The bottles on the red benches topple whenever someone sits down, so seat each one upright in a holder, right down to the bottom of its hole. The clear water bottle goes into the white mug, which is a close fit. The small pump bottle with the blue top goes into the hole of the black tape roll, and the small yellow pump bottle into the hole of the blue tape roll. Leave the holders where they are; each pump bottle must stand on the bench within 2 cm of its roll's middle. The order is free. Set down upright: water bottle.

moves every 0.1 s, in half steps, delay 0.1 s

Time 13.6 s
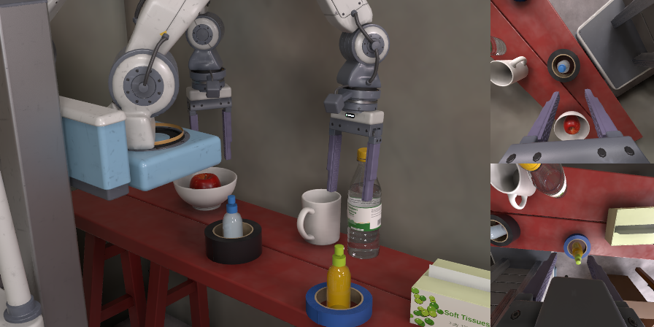C518 R542606527491599489573500432060e505485527 L481607576500600500403500475050e438485581

R545442627512500489500
R544444625512500489500
R541450619512500489500
R535466601512500492500
R528484578
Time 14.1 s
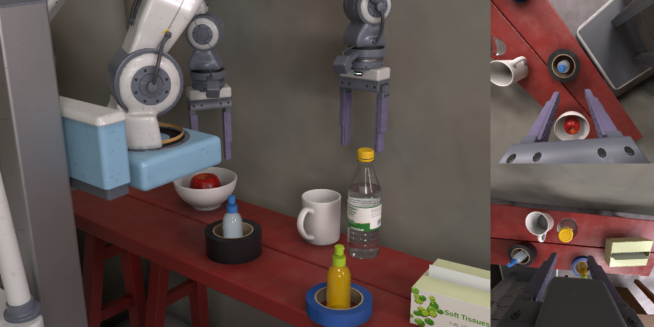C518 R552594552498600497573499432060e500483535 L481607576500600500403500475050e438485581

R516496547
R507500523501500499500
hold
hold
hold
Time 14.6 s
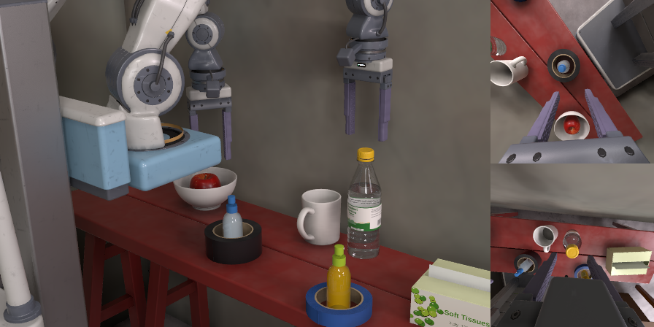C518 R555593561500600500573500432060e501484539 L481607576500600500403500475050e438485581

R501524499
R500548500
R499564499
R499560499
R500540500
R500520500
